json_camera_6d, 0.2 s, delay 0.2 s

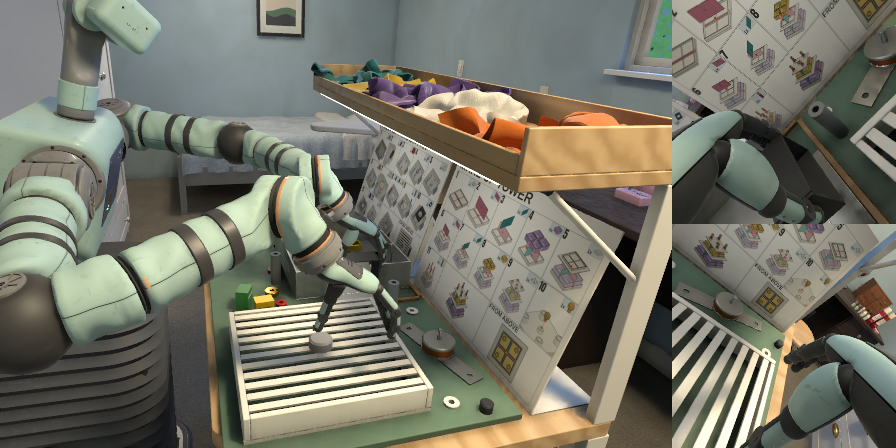R 26 142 660, -4 93 37, 100 4 2, 81, tips 13 -10 103, 18 89 104, 3 90 105. L 49 77 946, -6 92 38, -96 5 -26, 67, tips 12 0 105, 17 -79 106, 3 -80 105. Base. Camera 521, 4 -93 -37
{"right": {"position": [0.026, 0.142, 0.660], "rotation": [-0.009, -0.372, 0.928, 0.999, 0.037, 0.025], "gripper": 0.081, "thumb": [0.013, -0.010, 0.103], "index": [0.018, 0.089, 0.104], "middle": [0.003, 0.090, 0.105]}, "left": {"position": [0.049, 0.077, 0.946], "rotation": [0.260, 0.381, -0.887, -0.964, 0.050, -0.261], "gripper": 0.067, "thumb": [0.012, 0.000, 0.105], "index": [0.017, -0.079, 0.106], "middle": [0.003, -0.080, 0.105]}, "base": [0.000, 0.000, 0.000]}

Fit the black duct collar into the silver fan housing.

{"right": {"position": [0.025, 0.142, 0.660], "rotation": [-0.009, -0.371, 0.929, 0.999, 0.037, 0.025], "gripper": 0.081, "thumb": [0.013, -0.010, 0.103], "index": [0.018, 0.089, 0.104], "middle": [0.003, 0.090, 0.105]}, "left": {"position": [0.047, 0.109, 0.959], "rotation": [0.260, 0.380, -0.888, -0.964, 0.052, -0.260], "gripper": 0.052, "thumb": [0.014, -0.028, 0.104], "index": [0.017, -0.061, 0.106], "middle": [0.003, -0.072, 0.105]}, "base": [0.000, 0.000, 0.000]}
